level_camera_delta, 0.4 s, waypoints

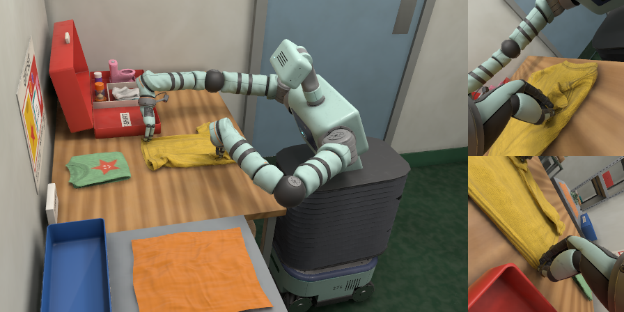R -258 874 1429, -18 98 -5, 27 0 -96, 0, tips 13 36 103, 18 47 105, 3 47 104. L 16 863 1327, -2 99 12, 10 12 -99, 0, tips 13 -37 103, 17 -48 105, 3 -47 104. Base. Camera 1671, 4 55 84, 100 -7 0

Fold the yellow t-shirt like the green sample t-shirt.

R500499500t501508497i499492497m500499499 L496481509500500500500t501492497i499508497m500502499 B500500500
